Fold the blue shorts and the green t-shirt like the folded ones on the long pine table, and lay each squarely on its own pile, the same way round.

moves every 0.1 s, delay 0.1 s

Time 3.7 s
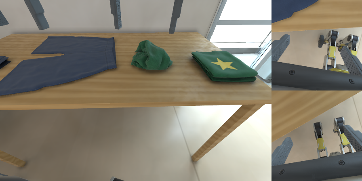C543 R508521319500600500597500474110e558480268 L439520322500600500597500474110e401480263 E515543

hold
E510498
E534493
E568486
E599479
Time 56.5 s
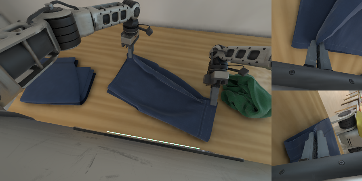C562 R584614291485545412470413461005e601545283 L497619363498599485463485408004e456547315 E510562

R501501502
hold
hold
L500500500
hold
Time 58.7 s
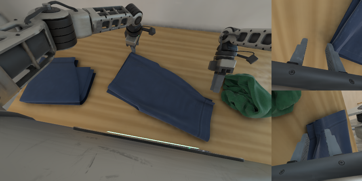C562 R589611307488569429466430437034e602537285 L504619381505596528464528411040e453546316 E510562

R502480508516496500500 L501481504505496498500
R501479502516493502500 L498476493498493498500
R500478499516492502500 L495470486495491498500
R499476497515492503500 L494466480494491498500
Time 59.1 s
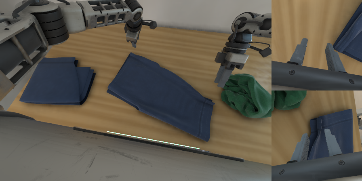C562 R590603309492584447472447420034e611526278 L504610382505594533471533410040e449543317 E510562

R498476496515492503500 L494463478494492498500
R499478496515492502500 L494467479494492499500e483481501
R499486498509495501500 L497479487496495499500
R500495500503498501500
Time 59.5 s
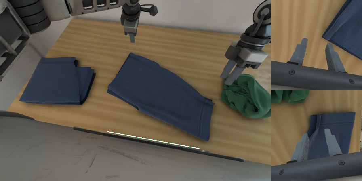C562 R589593308494594466483465408034e620517266 L501596373504596526483527405040e441536318 E510562

R500500501
L500501500
hold
R500500499500499500503 L498499498500499500500
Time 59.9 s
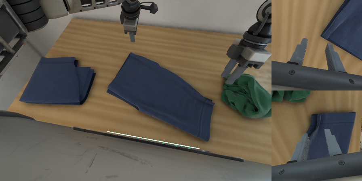C562 R589593308494594467484466407034e621517265 L501595373505597526484526405040e440535318 E510562

R498501495503493500500 L488495492498495500500
R496502490506487501503 L478489484497490499500
R495502487508484502500 L474485479496488498500
R495502488509483502500e508498485 L473485479495488498500
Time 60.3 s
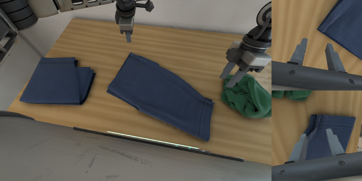C562 R588593305497596471496471404040e622517262 L495592368503597523493523403040e435534317 E510562

R495502489509483501500e508497484 L473485479495488499500
R495502488508484501505e507499485 L473485479495487499500
R495502488508484502500 L474486479495487499500
R495502488508484502503 L474486479495488499500
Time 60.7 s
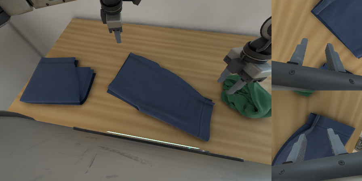C562 R586594300501599484521484404045e626516255 L484586359502599517512517402040e422531313 E510562

R495503488508484502500 L474486478495488498500
R494503489508484501500 L473486477496488498503
R494503489507483501500 L473487476496487499500
R495505488506483502503 L474488476496487499503e474492483
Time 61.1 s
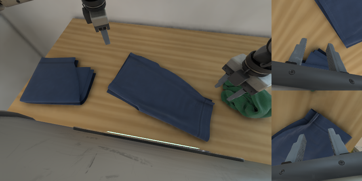C562 R584595295501600496544496410048e629518248 L472580350502599511530510405043e411529308 E510562

R496509488504483502500 L474488475496486500500
R495513488502482501500 L473489473496484500505
R495518488501481501500 L473489472496483500500
R495521488501482501500 L473490471497484500505
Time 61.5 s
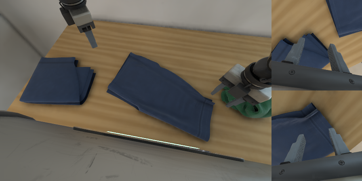C562 R581600290499600501566502425051e631520242 L461575339500600506550505414051e400526300 E510562

R496523487501482501500 L474490470497484500500
R496525488501482501504e502513497 L473490470497484500504
R495525488501482501500e501514497 L473490470497484499500e488499484
R495522489501483501500e500512498 L475490472497485500500e481495469
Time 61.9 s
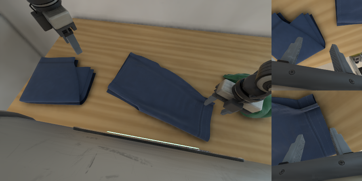C562 R580610285497600502584504445055e631524241 L449570326500600502569502428060e390525289 E510562

R497513493501489501500 L484494482498491499500
hold
hold
hold
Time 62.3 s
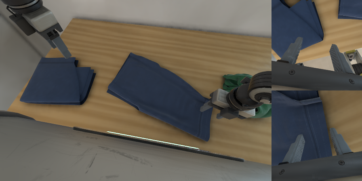C562 R578615283495600502590505457055e632528241 L444568320500600500577500436060e384524280 E510562

R501513500
R501526500
R501525500 L500500500
R500515500
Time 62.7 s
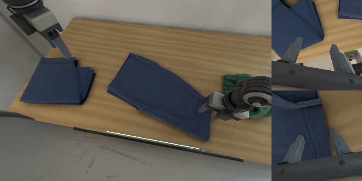C562 R579621283495600502590505457055e631530243 L444568320500600500577500436060e384524281 E510562

R500508500e500507499
R500506500e500507498
hold
hold
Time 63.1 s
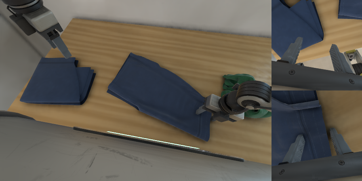C562 R579625283495600503590505457055e630533244 L444569320500600500577500436060e384524281 E510562

hold
hold
R500501500500500500492
hold
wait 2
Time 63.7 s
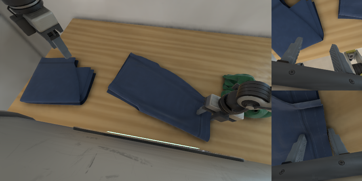C562 R579625283495600503590506457047e631533243 L444569320500600500577500436060e384524281 E510562

R501502499499500499492
hold
hold
hold
R501502499499500500490
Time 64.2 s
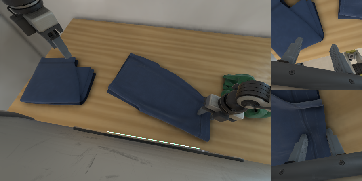C562 R579625283495600503590506457040e631533244 L444569320500600500577500436060e384524281 E510562

hold
hold
R501502499500500499500
R501502499500500499492
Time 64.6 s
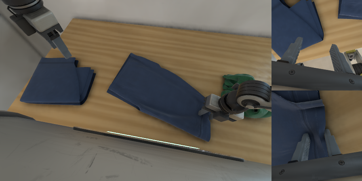C562 R579625283495600502590506457032e631533244 L444569320500600500577500436060e384524281 E510562

hold
hold
hold
R501503499499500500490
hold
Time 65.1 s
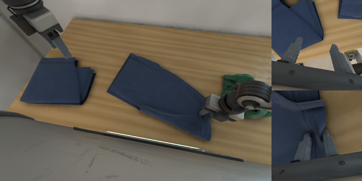C562 R579625283495600503590506457025e631533244 L444569320500600500577500436060e384524281 E510562

hold
hold
R500503500500500500491
hold
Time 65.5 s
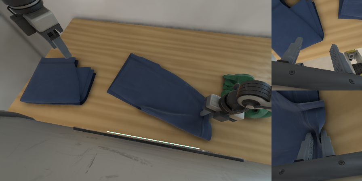C562 R579625283495600502590506457011e631533244 L444569320500600500577500436060e384524281 E510562

hold
R500504499
R500504499499500499495
hold
hold
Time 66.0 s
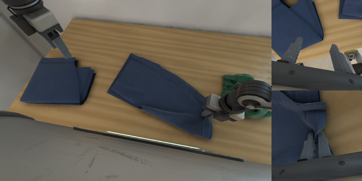C562 R579625283495600503590505457008e631533244 L444569320500600500577500436060e384524281 E510562

hold
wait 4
R500497500
R499489500499500499500
R499485500499500498500
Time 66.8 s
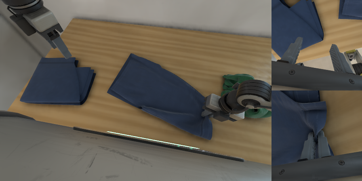C562 R579624283496600502590505457006e631533243 L444569320500600500577500436060e384524281 E510562

R498482500
R498481501499500498500
R499481501
R499482501499500498500
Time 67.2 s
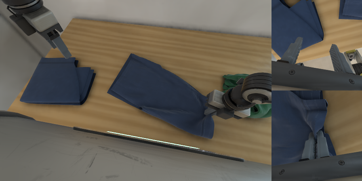C562 R578616283498600501590502457004e631531243 L444569320500600500577500436060e384524281 E510562

R499483501
R499489500
hold
R500499500
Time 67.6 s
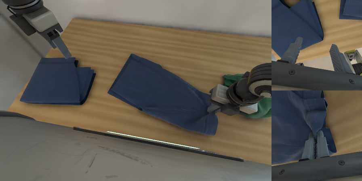C562 R577610283500600500590500457005e631529242 L444569320500600500577500436060e384524281 E510562

hold
hold
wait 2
R501490500
R502479501
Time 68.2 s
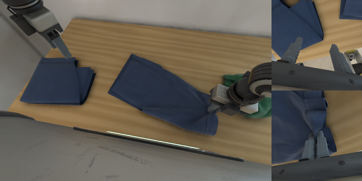C562 R577609283500600500590500457005e631529242 L444569320500600500577500436060e384524281 E510562

R502473501
R502474501
R503474502
R502474502
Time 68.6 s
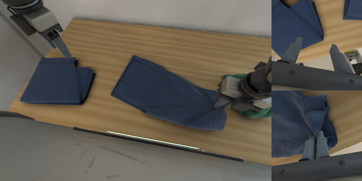C562 R578598284500600500590500457004e632526239 L444569320500600500577500436060e384524281 E510562

R501474501
R501474501
R501474502
R500474502e499491500
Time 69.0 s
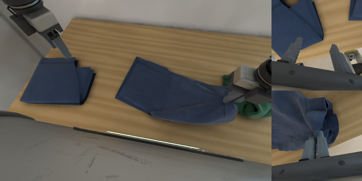C562 R579587285500600500590500457004e632523237 L444569320500600500577500436060e384524281 E510562

R500474501e498489501
R500474501
R500474502
R500476502
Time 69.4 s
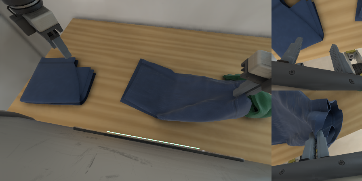C562 R579576285500600500590500457004e632519236 L444569320500600500577500436060e384524281 E510562

R501485501
hold
hold
hold
hold
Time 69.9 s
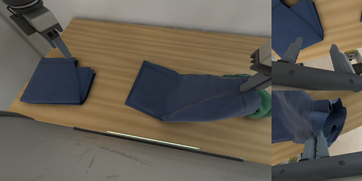C562 R579571286500600500590500457004e632518236 L444568320500600500577500436060e384524280 E510562

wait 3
R488502506499499497500
R476504513497498494500
R470505517497498493500
R471504516497498493500 L500501500500499500500
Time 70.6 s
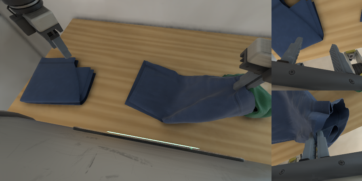C562 R574572288504600498591496458004e629515246 L444568320500600500577500436060e384524281 E510562

R472505514497498494500e474488547
R471505514497498494500 L500500500
R470505514498498494500
R470506513498498494500
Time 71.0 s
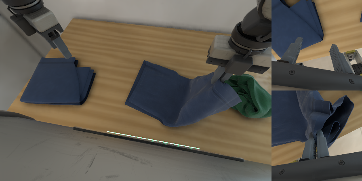C562 R562574295514599494591485461004e619511267 L444569320500600500577500436060e384524281 E510562

R470506513498499494500
R470506512498499494500
R469507512498499495500
R469507511498499495500e462500525
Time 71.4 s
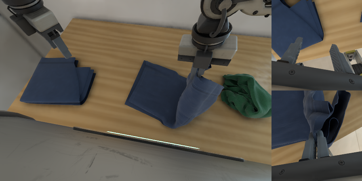C562 R549577300523597491590475464004e603510282 L444569320500600500577500436060e384524281 E510562

R470508511498499494500e459501523
R471508511498499494500e459503520
R471510510498499495500
R472511510498499496500
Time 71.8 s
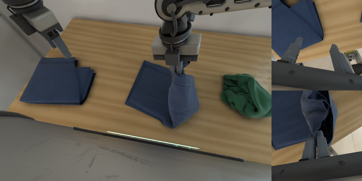C562 R536580305532594488588466466004e586511292 L444568320500600500577500436060e384524281 E510562

R472513510
R473516510
R473519510
R474521510
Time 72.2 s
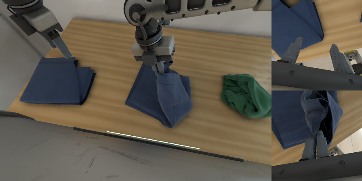C562 R524586309535592486586462467004e572515297 L444568320500600500577500436060e384524281 E510562

R475523510
R475524509
R476524509
R477524509501500501500
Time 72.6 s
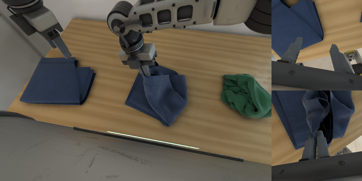C562 R513595313535593486587462467004e559523299 L444568320500600500577500436060e384524281 E510562

R478525508
R478526508501500502500
R479527507501499502500
R481525507502499502500
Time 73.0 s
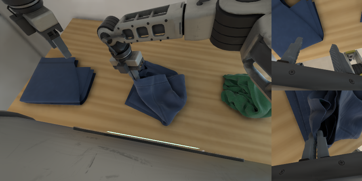C562 R504606317534593486587463467004e548531298 L444568320500600500577500436060e384524281 E510562

R488516504
R495505502
hold
hold
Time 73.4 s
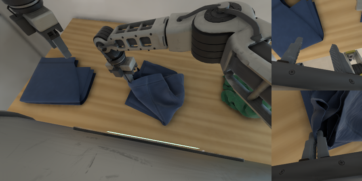C562 R498613319533594488588465467004e542536297 L444568320500600500577500436060e384524281 E510562

R500500500
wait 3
R492506504501500505500
R484512508503500510500
R480514509504500511500
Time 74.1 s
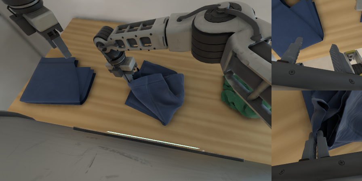C562 R497614319530595489589468467005e542537297 L444568320500600500577500436060e384524281 E510562

R481513508504500510500
R488508505503500507500
R496503503
hold
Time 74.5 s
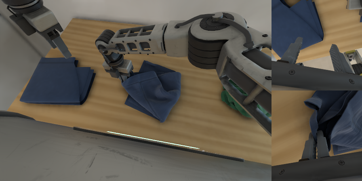C562 R490619323517598494592482465005e542540296 L444568320500600500577500436060e384524281 E510562

hold
hold
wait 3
R499500500501500502517
R498500500501500504522
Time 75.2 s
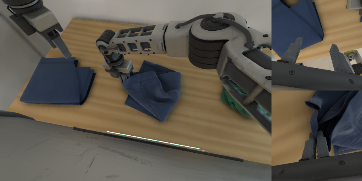C562 R490619323516598494592483465005e542540296 L444568320500600500577500436060e384524281 E510562

R495498502503500508500
R492495503505500512500
R489490505505500515500
R488485506505500515503
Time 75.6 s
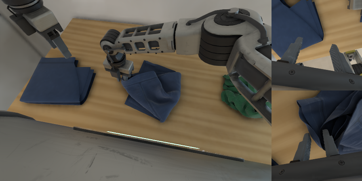C562 R488618324503600499594497465027e547539297 L444568320500600500577500436060e384524281 E510562

R492480505504500512500
R497474504503500508500
R503465504502500505500
R508458503501500503500
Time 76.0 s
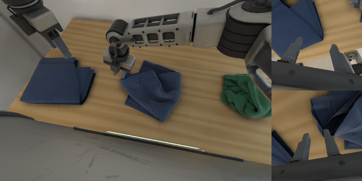C562 R485608326487599505593514465030e556535299 L444568320500600500577500436060e384524281 E510562

R512456503
R514458503500501501503
R517465502
R522472501499502498507
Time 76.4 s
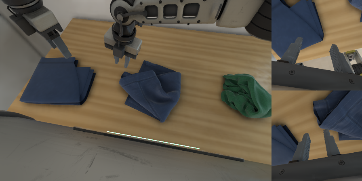C562 R490590327485599506592517465033e565525299 L444568320500600500577500436060e384524281 E510562

R528477501498503497500
R535478500498504496503e525482494
R542480499498504496500e531481491
R547481498498504496504e534485489
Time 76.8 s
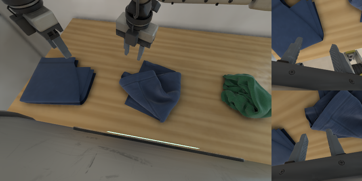C562 R503580327489599505591512460040e574518297 L444569320500600500577500436060e384524281 E510562

R551483497498504496500e537489486
R553485496498504496504e536490484
R554488495497504496500
R553491494498504496500
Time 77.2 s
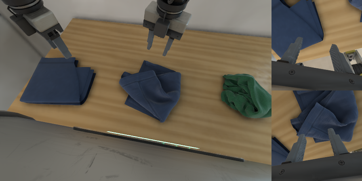C562 R525573326494600503589506455048e590513291 L444569320500600500577500436060e384524281 E510562

R551494493498504496500
R549497493498504496500
R547499491499505498500
R545500490500505499503
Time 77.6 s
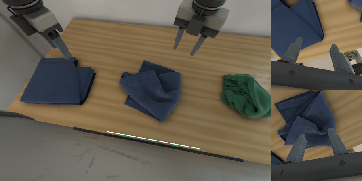C562 R547571323500600500586500449048e604511282 L444569320500600500577500436060e384524281 E510562

R545500488500505499500
R545500487499505499500e527501469
R545500486499506500500e526501466
R545500486500506500500
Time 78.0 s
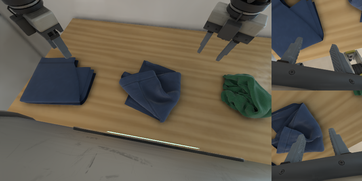C562 R566571317500600500582500443051e617513270 L444569320500600500577500436060e384524281 E510562

R545501485500505500500
R542500486500505500500
R526500492
R509500498
